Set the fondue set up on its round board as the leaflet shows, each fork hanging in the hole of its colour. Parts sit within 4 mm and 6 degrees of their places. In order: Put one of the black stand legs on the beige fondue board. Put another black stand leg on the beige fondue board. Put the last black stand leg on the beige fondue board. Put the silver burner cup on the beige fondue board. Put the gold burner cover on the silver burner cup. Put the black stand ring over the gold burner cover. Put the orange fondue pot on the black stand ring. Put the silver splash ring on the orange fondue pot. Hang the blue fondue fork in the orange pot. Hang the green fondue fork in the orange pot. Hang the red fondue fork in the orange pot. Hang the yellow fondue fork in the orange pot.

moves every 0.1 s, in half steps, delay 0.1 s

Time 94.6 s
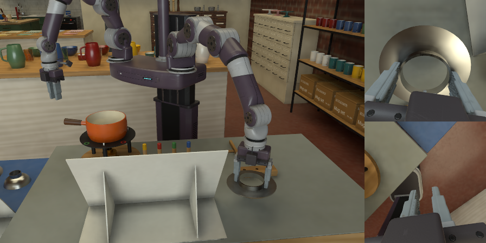C522 R358604568500600501413500550025e387488591 L556637456500600499408501540086e533534500

L454402529
L434416541502502500500
L423424549
L419428551502502502500
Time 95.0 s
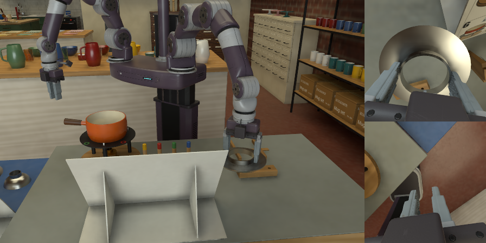C522 R358604568500600501413500550025e387488591 L545618462501600499409501541086e527513506

L415438555
L413448557
L409462559
L405474559502502502500
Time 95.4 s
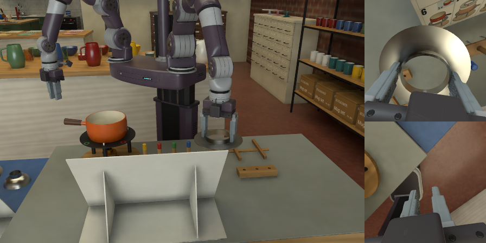C522 R358604568500600501413500550025e387488591 L527607473501600499409501541086e516497515

L401484561
L401488563
L401490563
L403490561500502502500
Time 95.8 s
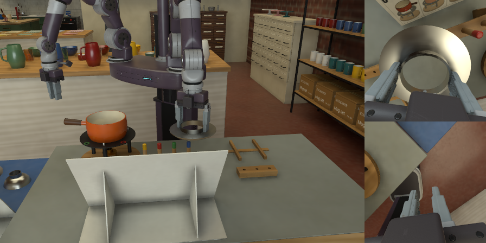C522 R358604568500600501413500550025e387488591 L506604485501600499409501542086e504489522

L403490563
L403490563
L401490563502502502500
L401490561
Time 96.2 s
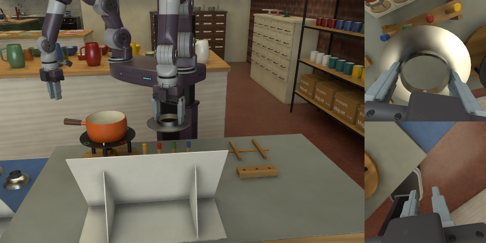C522 R358604568500600501413500550025e387488591 L485602497501600499409501542086e493485530

L403490561
L403492561
L403494561
L403496561502502502500
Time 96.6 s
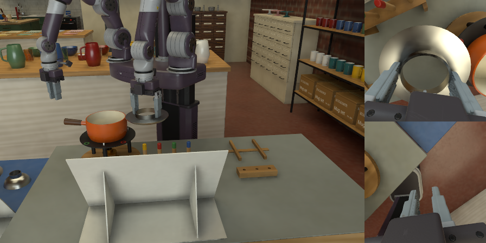C522 R358604568500600501413500550025e387488591 L464601509501600499410502543086e482483538

L403498561
L405498557
L423498549502502504500
L442498537
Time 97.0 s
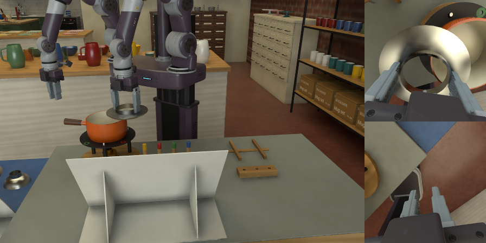C522 R358604568500600501413500550025e387488591 L444601521501600499410502544086e472483544

L470498522
L490498508
hold
hold
